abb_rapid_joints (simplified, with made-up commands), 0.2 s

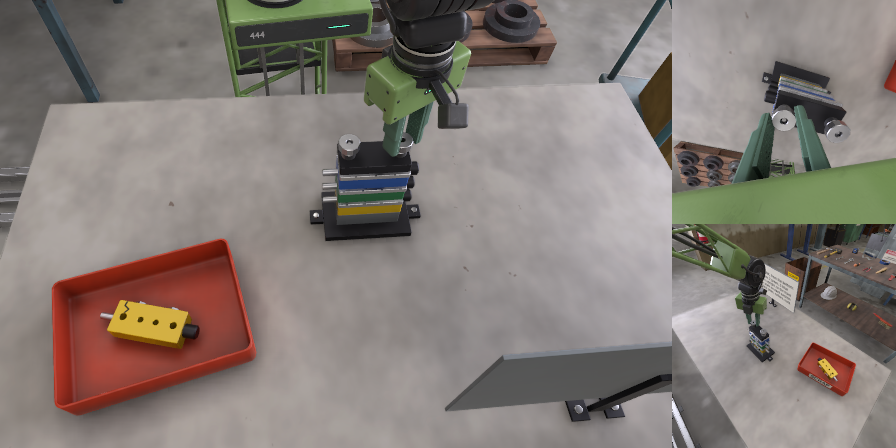R joints -6 27 98 0 55 162, 815 77 167, 0 0 -100, 40 -92 0, 28. Torso joints 631. Base. Camera 1205 -108 638, -52 13 -85, 21 98 3
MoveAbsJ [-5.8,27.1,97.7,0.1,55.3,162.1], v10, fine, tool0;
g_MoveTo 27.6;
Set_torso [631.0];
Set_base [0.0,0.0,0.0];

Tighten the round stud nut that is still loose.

MoveAbsJ [-5.8,27.1,97.7,0.1,55.3,170.3], v10, fine, tool0;
g_MoveTo 24.2;
Set_base [0.0,-0.2,0.0];
